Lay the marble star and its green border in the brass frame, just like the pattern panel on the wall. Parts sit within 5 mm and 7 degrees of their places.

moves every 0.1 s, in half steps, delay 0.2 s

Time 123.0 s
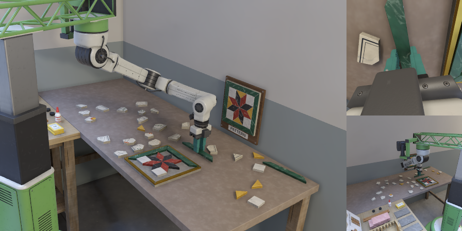C524 R544721653500600500421500439026e481650704

R428472446e489504507
R422488441e489514500
R419494442e491518497
R419498442e493522491
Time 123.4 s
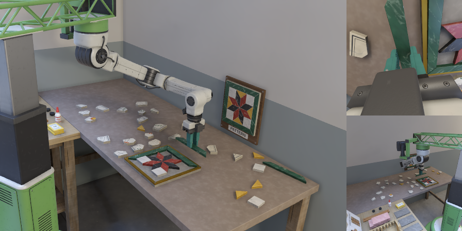C524 R534712645500600500421501439026e479649707

R420500440499502502500e494524487
R420500440e498524482
R420498440e502524477
R419498442e505526474
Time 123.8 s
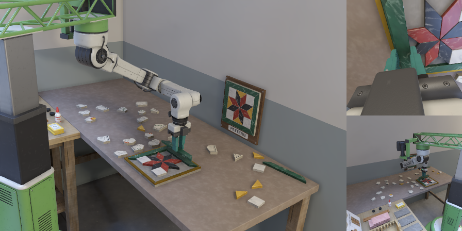C524 R514712631500600500420500439026e477655704

R418502440e506528468
R420504440e508530462
R422508441
R431514451500502500500
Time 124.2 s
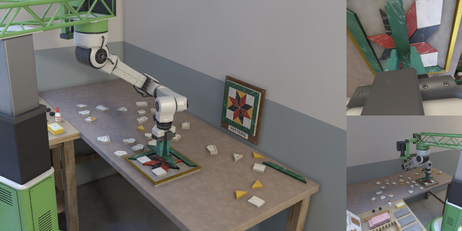C524 R497712618500600500420500439026e479660697

R444520460
R460522470
R475518480
R488510491
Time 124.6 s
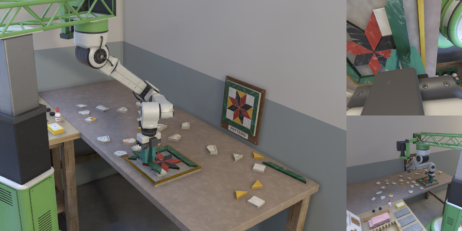C524 R484716608500600500420500440026e478667690

hold
hold
hold
R500500500
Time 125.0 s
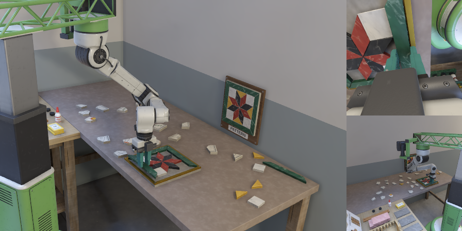C524 R481718607500600500420500440026e478668689

R498504499
R498506499
R500506500
R500506500
R500508500
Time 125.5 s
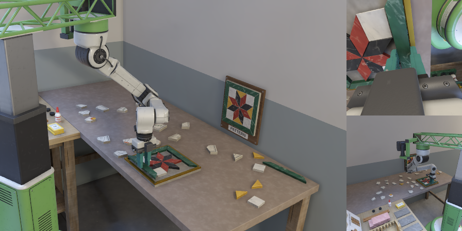C524 R481719606500600500420500440026e478668689

R500510500
R500510500
R498508499
hold
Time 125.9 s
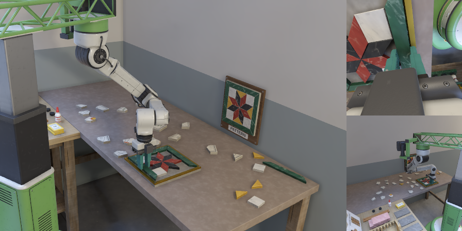C524 R481721607500600500420500440026e477669689

R498500499
hold
hold
R498500499500500500510
R498500499500500500506
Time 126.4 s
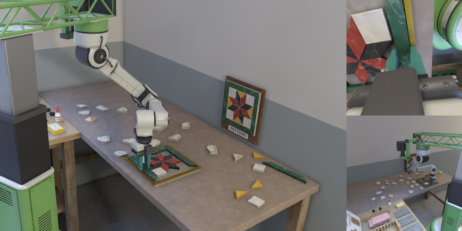C524 R481722606500600500420500440026e477669689

hold
hold
R502490501
R500470504
R498458523500502500515
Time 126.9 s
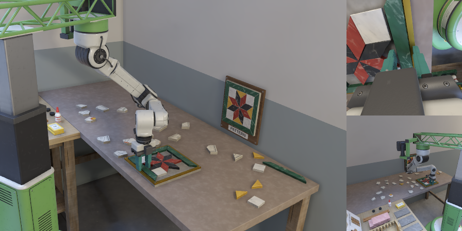C524 R481722606500600500420500440032e477669689

R494456549500506500500e501462549
R491466576500508500500e501432577
R488480594500508500500e480424595
R489490603500508500500e450432601
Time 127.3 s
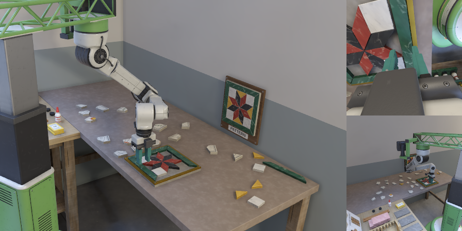C524 R480714611500600500419500442032e477665694

R489496605499508502500e429438599
R488498607501508503500e416440593
R488500607502508501500e401446583
R487500604500510500500
